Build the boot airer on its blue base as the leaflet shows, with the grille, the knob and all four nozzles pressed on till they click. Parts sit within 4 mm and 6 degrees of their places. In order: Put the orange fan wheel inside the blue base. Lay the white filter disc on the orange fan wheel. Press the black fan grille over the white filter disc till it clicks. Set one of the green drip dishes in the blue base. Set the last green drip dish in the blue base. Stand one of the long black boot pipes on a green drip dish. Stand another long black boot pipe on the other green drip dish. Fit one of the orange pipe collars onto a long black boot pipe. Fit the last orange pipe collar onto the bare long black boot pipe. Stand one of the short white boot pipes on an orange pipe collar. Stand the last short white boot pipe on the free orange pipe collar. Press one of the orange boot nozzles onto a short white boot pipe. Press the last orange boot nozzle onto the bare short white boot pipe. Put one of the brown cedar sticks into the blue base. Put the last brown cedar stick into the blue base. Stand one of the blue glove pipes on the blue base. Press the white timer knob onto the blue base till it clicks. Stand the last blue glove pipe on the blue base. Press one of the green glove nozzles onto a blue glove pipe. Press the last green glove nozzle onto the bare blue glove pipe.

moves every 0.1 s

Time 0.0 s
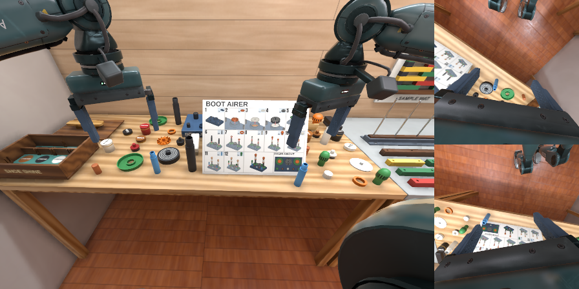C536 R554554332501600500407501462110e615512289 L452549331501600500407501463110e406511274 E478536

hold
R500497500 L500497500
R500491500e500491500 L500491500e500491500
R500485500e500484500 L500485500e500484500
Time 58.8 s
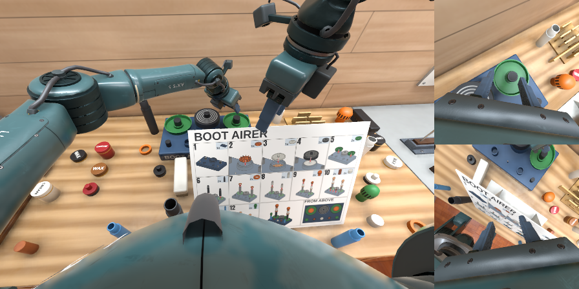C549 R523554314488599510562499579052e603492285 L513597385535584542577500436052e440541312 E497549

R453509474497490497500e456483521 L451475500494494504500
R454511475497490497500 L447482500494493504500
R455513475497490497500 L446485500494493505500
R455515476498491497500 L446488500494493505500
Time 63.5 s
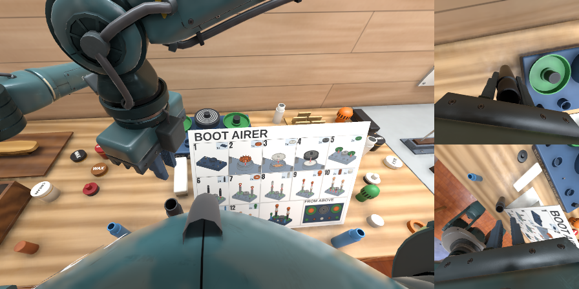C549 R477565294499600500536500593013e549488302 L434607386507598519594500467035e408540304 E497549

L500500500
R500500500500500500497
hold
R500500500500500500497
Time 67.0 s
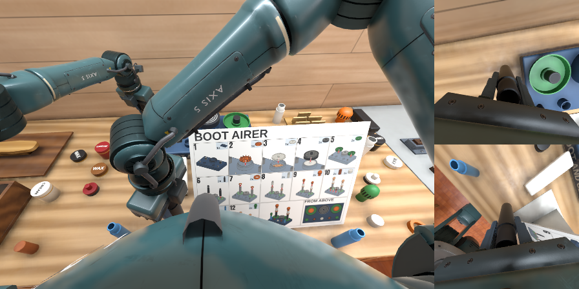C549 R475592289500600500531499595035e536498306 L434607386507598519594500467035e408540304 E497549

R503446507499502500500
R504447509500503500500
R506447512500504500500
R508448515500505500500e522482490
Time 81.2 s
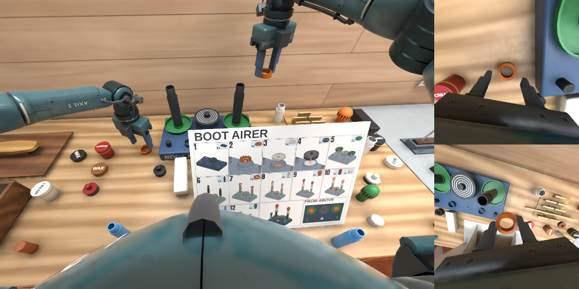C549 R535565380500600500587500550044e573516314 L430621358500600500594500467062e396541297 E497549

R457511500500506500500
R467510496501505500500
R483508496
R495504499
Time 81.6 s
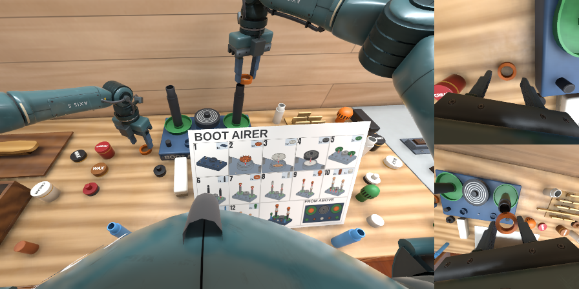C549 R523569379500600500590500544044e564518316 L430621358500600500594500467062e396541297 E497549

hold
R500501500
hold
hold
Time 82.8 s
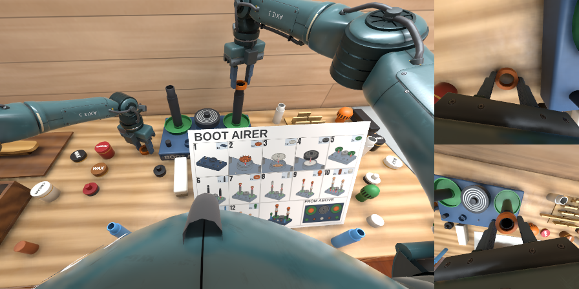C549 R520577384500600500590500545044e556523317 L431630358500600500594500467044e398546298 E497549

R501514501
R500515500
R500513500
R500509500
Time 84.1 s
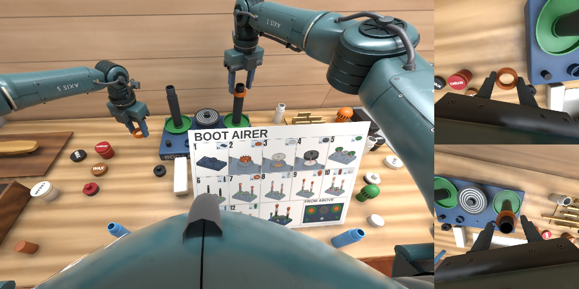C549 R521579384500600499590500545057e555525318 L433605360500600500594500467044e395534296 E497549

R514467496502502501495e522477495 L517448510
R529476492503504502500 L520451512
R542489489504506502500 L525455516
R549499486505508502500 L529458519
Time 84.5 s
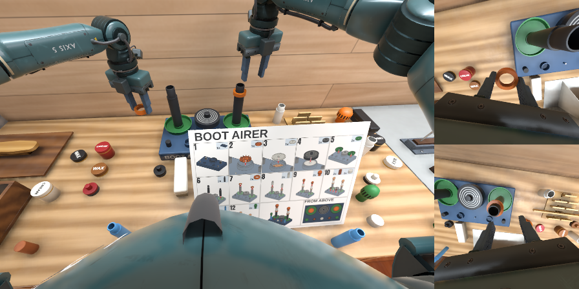C549 R532569381498600505592500539052e572516314 L442584365500600500594500467044e403526301 E497549

R552506485506508503500 L533462521
R551510485506508503500 L536468522
R551512486506508502500 L532480520
R551513486506507502500 L525491515
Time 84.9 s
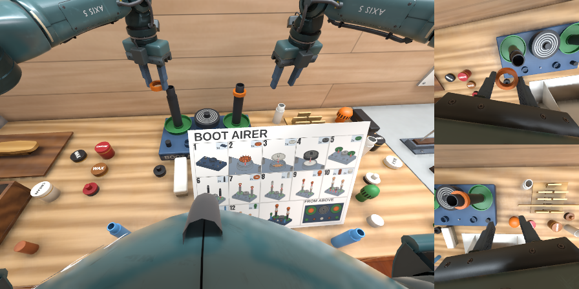C549 R555572375496599515596500527052e598517304 L456570374500600499594500466044e421521308 E497549

R550514486506507501500 L514497509
R550515486506508501500e538508467 L506499504
R550516487506508501500e534509466 L501500502
R551517487505508501500
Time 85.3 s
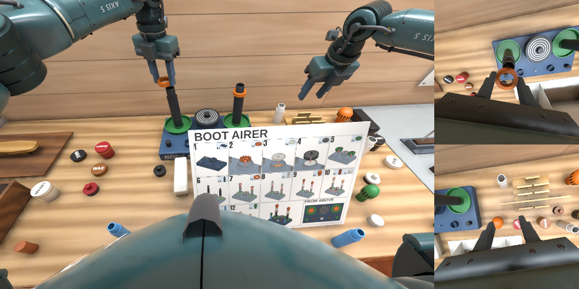C549 R577579368496597525599500516052e616521289 L460569377500600500594500467044e428521309 E497549

R550517487505507501500
R550518487506507501500
R550518487506508500500
R550519487506508500500
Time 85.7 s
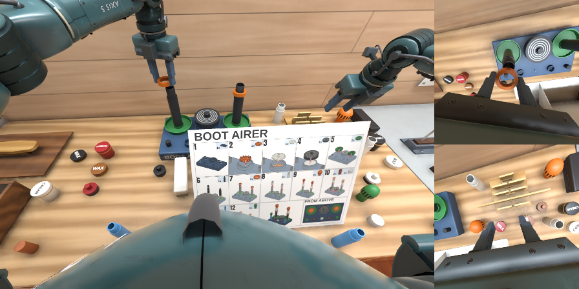C549 R599586362499594534600500504052e626528274 L460569377500600500594500467044e428521309 E497549

R550519487506507500500
R550520487506507500500
R549520487506508500500
R548521487506508500500
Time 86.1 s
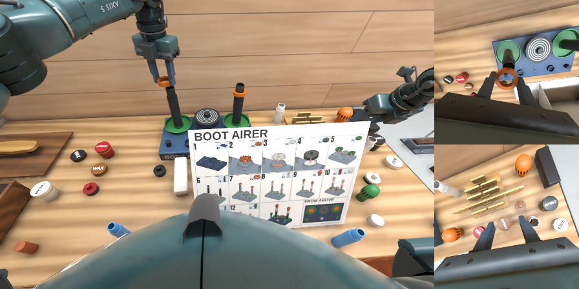C549 R621595356503591542600500493052e632534260 L460569377500600500594500467044e428521309 E497549

R541519489506506499500
R532517492504505499500
R517509496
R506503498
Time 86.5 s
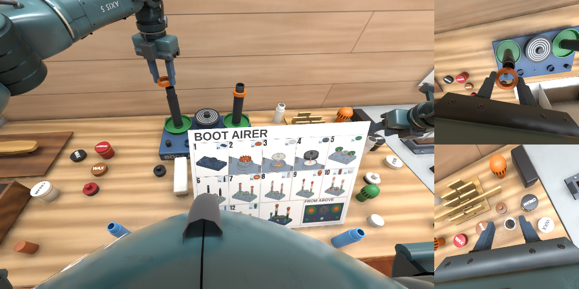C549 R635602352507588547599500486052e633536253 L460569377500600500594500467044e428521309 E497549

hold
hold
R501508501 L502503505500500499508
R502517502 L504507509
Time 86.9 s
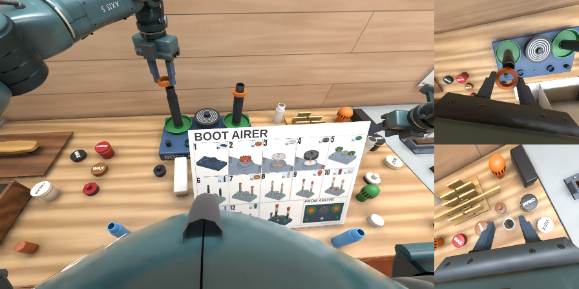C549 R636603352507588547599500486052e633536254 L460569378500600500594500467044e429521310 E497549

R502523502 L505510508500500500500
R500524501501500500500 L503511506
R500524500 L501510503
R500524500e499500510 L500509501
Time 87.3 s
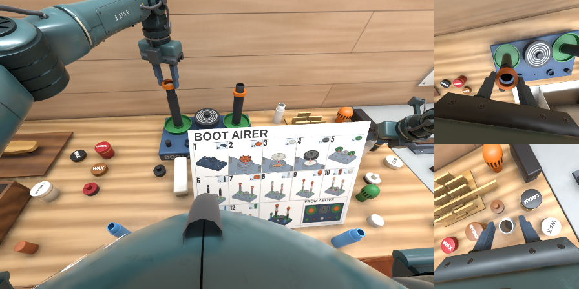C549 R636614353507588548599500486052e632537257 L462574380500600500594500467044e433524311 E497549

R500521500e499499510 L500510500
R500515500500500500481 L500512500
R500509500 L500515500
L500515500
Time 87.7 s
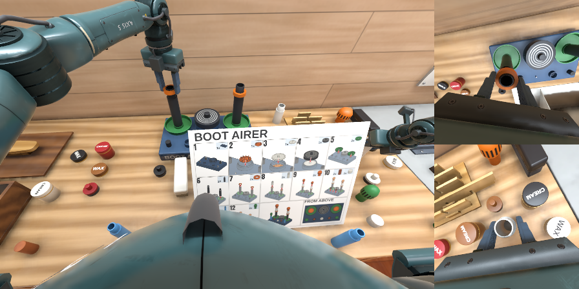C549 R636621353507588548599500486036e632537260 L462579380500600500594500467044e432527311 E497549

L500513500
L500509500
L499505499
hold
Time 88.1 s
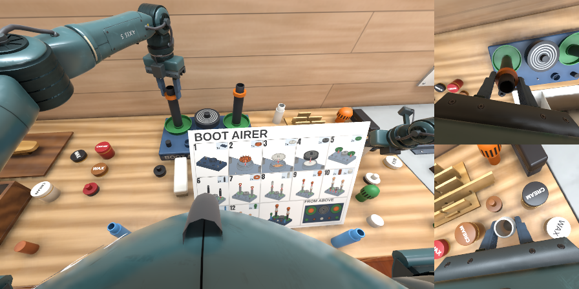C549 R636621353507588548599500486035e632537260 L462583380500600500594500467044e432528311 E497549

L500502500
hold
hold
R499482500500500500495 L500501500500500500518
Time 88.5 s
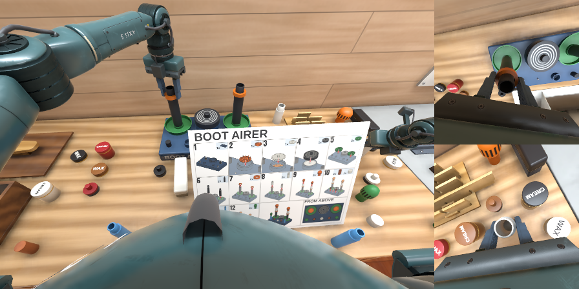C549 R636621353507588548599500486035e632537260 L462583380500600500594500467044e432528311 E497549

R497462500 L500499500
R491451501500499500500 L499497499
R485450502500498500500 L500492500
R477451503500496500500 L500482500
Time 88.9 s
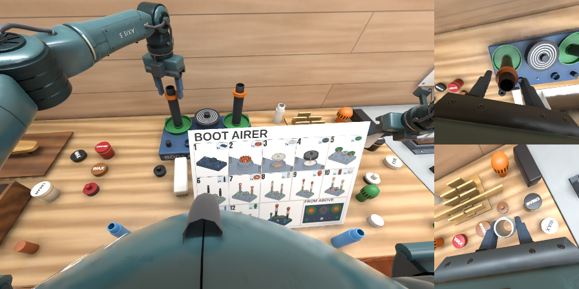C549 R632602353506588548599500487035e633536254 L462582380500600500594500467062e432528311 E497549

R470455504499495500500 L499472499
R464459504499495500500 L493472492
R459464505500495500500 L486479484
R455468506500494500500 L477482473e454483485
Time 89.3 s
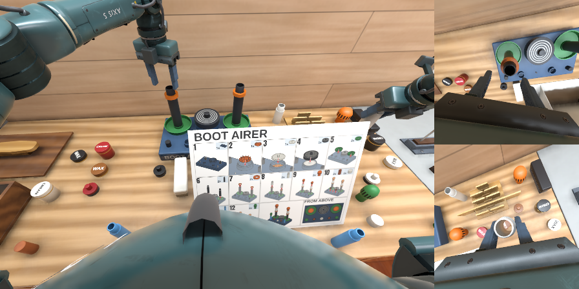C549 R617584355503588548600500495035e633534256 L459571377500600501594500467062e425522309 E497549

R452471507500493500500e494488519 L470483465
R451475506500493500500e494486520 L467484461
R450477506500493500500 L466486460
R449481506500493500500 L466487460499500500500
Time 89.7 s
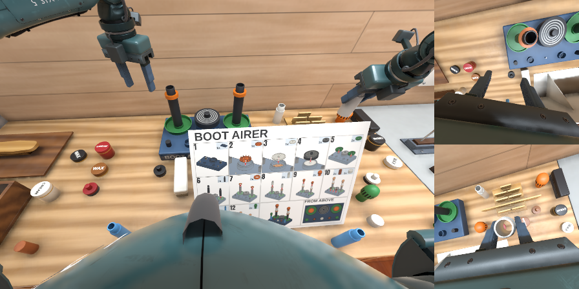C549 R596572358498588548600500505035e630528265 L445564361500600501594500467062e402516298 E497549

R447483507500493500500 L466488460
R447485507500493501500 L466489460
R447487507500493501500e483482528 L467490461
R447488507500493500500 L472494466
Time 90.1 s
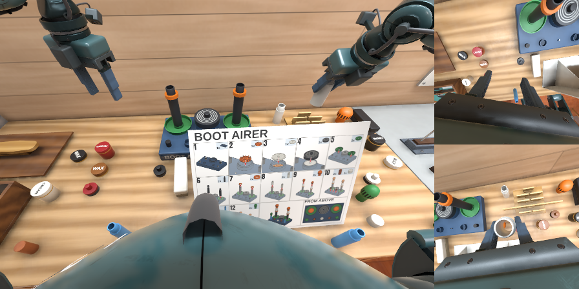C549 R572565362492588547599500516035e624522277 L430559343500600501594500467062e385515283 E497549

R447488507500492500500 L478498474
R446491507500492500500 L488500486
R446492507500493500500 L496500496
R446493507500493500500
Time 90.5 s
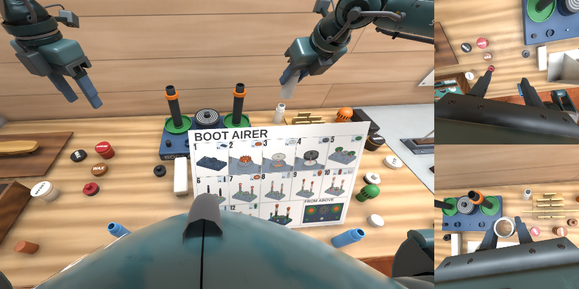C549 R548561365488588546596500527035e612516291 L424558336500600501594500467062e380517277 E497549

R445493507500492500500e467488527 L500500500
R445494507500492500500e465488525
R446495507501493501500e463490523
R445497507501493501500e461494522
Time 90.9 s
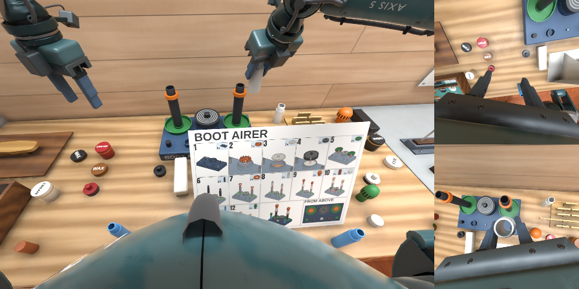C549 R524558368482588544593500537035e597511303 L424558336500600500594500467062e380517277 E497549

R445497507500492500500
R445497507500492500500
R445498507500493500500
R445500507501493501500
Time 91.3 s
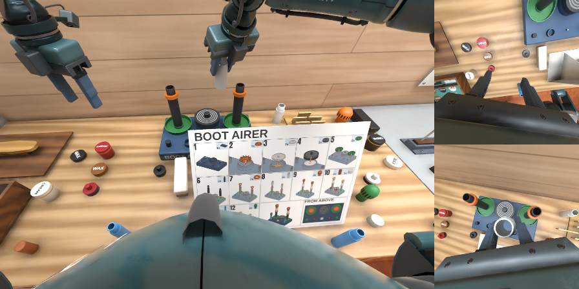C549 R500557372478588541588500548035e577510311 L424558336500600500594500467062e380517277 E497549

R445500507501492501500
R446501507500492500500
R447502507500493500500
R454503506501494500500
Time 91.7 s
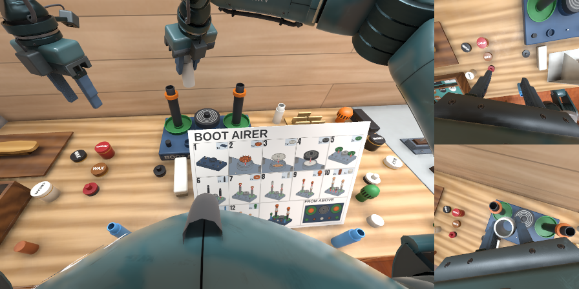C549 R476558375473588538582500557035e555513315 L424558336500600500594500467062e380517277 E497549

R464502504501495501500
R481502503
R495502502501499500500
R500501501
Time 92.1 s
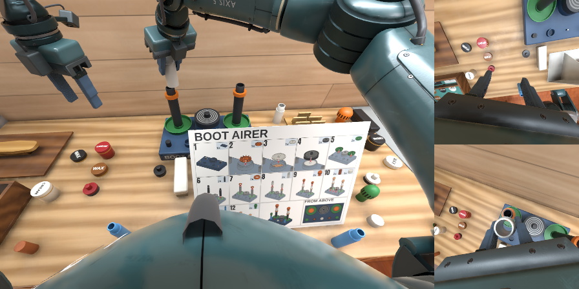C549 R466559376471588538579500561035e545516315 L424558336500600500594500467062e380517277 E497549

R501501500500500500500
hold
hold
R494503508500500500507
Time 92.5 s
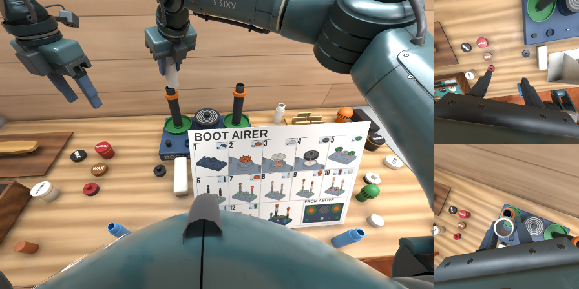C549 R466559376471588538579500561035e545516315 L424558336500600500594500467062e380517277 E497549

R488506516
R487510516
R491511512
R496510507
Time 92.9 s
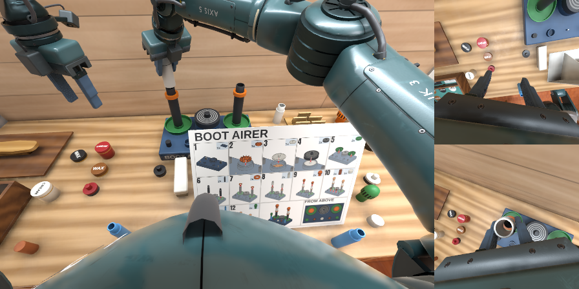C549 R461563382471588537579500561035e535520314 L424558336500600500594500467062e380517277 E497549

R499510503
R499511501
R500512500
R500512499
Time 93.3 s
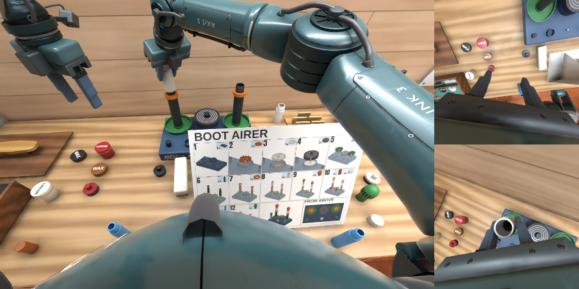C549 R461568383471588538579500561035e535523314 L424558336500600500594500467062e380517277 E497549

R501511500
R500506500
hold
hold
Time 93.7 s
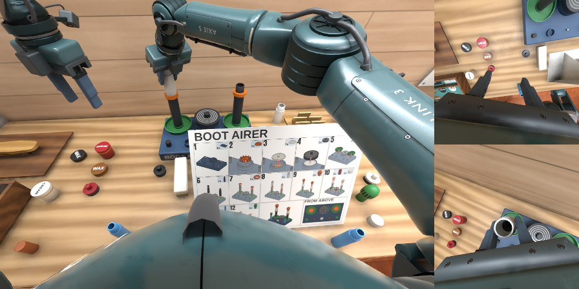C549 R461571383471588538579500561035e535524315 L424558336500600500594500467062e380517277 E497549

R500500500500500500517
R500499500
R500497500
R500492500
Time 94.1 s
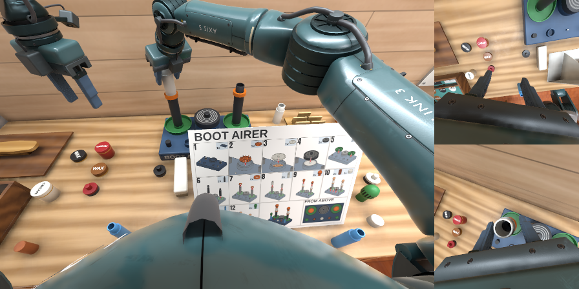C549 R461570383471588538579500561052e536524315 L424558336500600500594500467062e380517277 E497549

R500478500
R500465499
R501464498
R504472497
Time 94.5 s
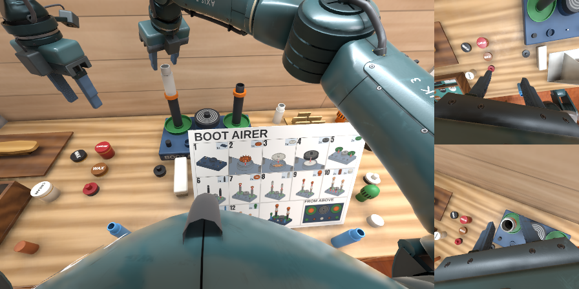C549 R461557382470588538579500561052e534518313 L424558336500600500594500467062e380517277 E497549

R516484492
R529493485501500501500
R538501479
R543508475501500501500e562491501
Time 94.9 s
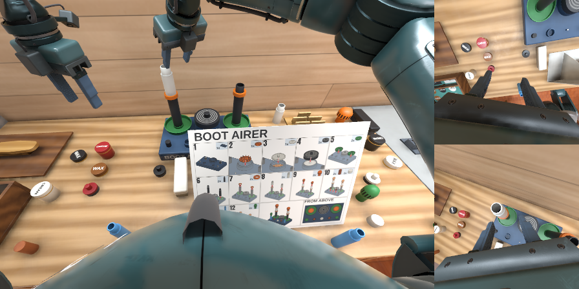C549 R474554375470587540579500561052e552513315 L424558336500600500594500467062e379517277 E497549

R539512477501500501500e554494497
R531514481501500501500
R519511489
R507505496
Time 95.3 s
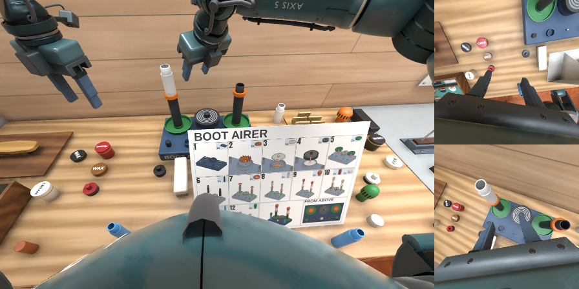C549 R485559368468585541579500561052e570512313 L424558336500600500594500467062e379517277 E497549

R501501499
hold
hold
B500498500
B500493500
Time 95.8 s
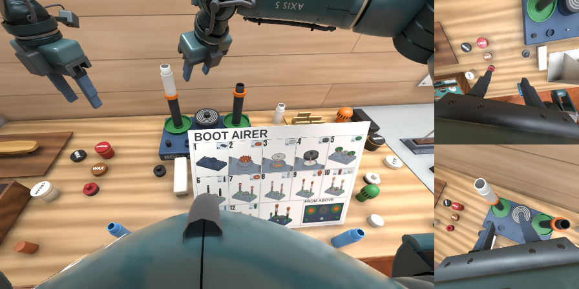C549 R486559368469586541579500561052e571512313 L424558336500600500594500467062e380517277 E497549

B500487500
B500481501
B500475501
B500471501
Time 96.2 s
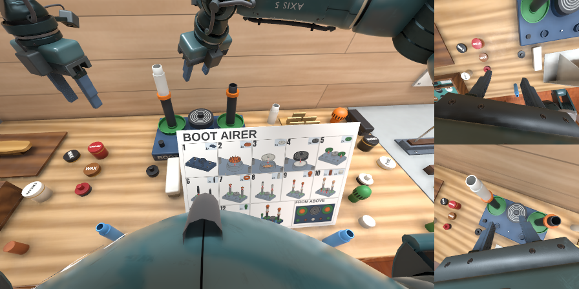C549 R486559368469586541579500561052e571512313 L424558336500600500594500467062e380517277 E497549

B500468500
B500467500
B500466501
B500466501
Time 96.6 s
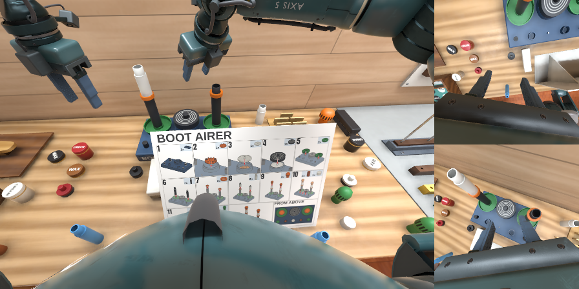C549 R485559368469586541579500561052e571512313 L424558336500600500594500467062e380517277 E497549

B501468501
B501471501
B500474501
B500479500
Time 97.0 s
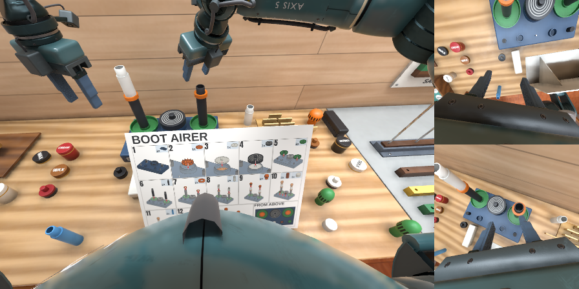C549 R485559368468586541579500561052e571512313 L424558336500600500594500467062e380517277 E497549

B500485500
B500491500
hold
hold
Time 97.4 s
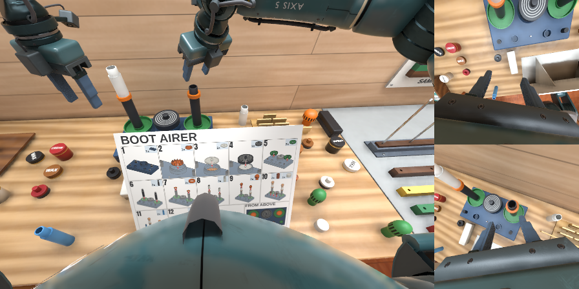C549 R485559368468586541579500561052e570512313 L424558336500600500594500467062e379517277 E497549

R501501501
R509505506500499500500
R518510513500498500500
R525519519499497500500
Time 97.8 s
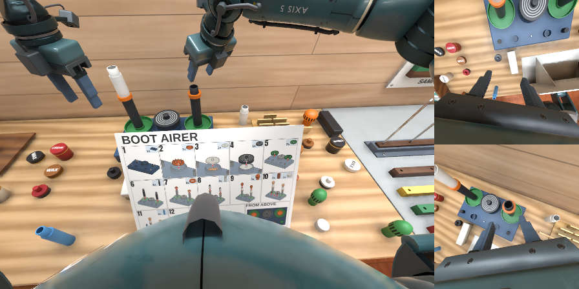C549 R489561371468586540578500563052e573514313 L424558336500600500594500467062e380517277 E497549

R530527522499496499500
R531531523499495499500
R531531522500496500500
R531532522500496500500
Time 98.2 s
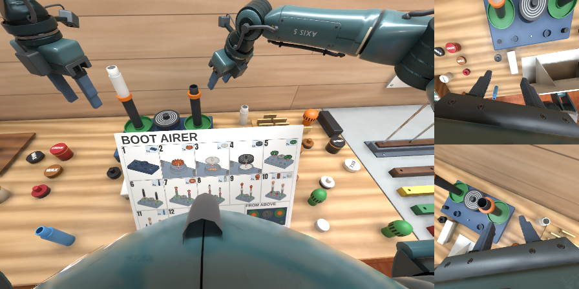C549 R503574380466587537574500567052e580523314 L424558336500600500594500467062e380517277 E497549

R531532522500496499500
R530533523499496499500
R530533523499496500500
R530534522500496499500
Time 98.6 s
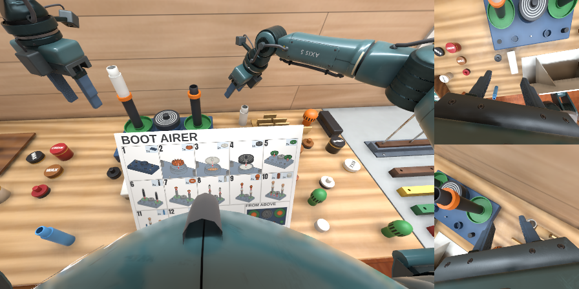C549 R516588390465587533569501572052e583533314 L424558336500600500594500467062e380517277 E497549

R529534520500496499500
R523529517
R517523513500498500500
R509512507
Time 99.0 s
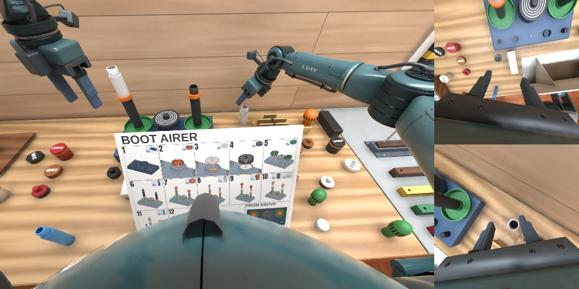C549 R527602397464588531566501575052e581542314 L424558336500600500594500467062e380517277 E497549

hold
R500500500
hold
R500502500
R501508502
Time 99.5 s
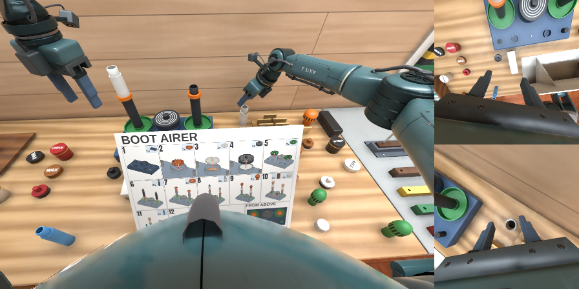C549 R528603398464588531566500575052e581543314 L424558336500600500594500467062e380517277 E497549

R501516503
R501522502
R501525501
R500526501
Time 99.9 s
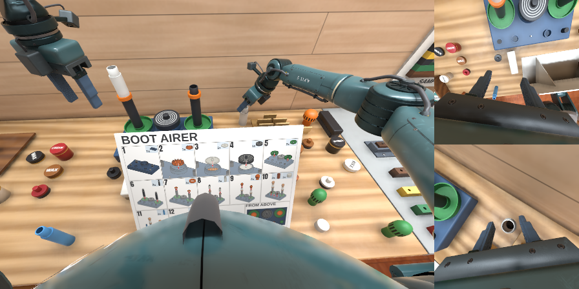C549 R528612399464588531566500575052e578548314 L424558336500600500594500467062e380517277 E497549

R500526500
R500522500
R500516500501500500480
R500509500
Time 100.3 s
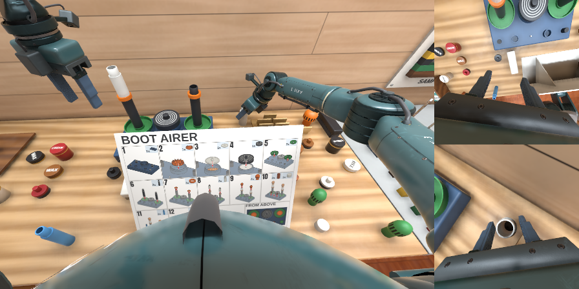C549 R528621399464588531565500576047e575553314 L424558336500600500594500467062e380517277 E497549

hold
hold
R500500500
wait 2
R499482499500500500495
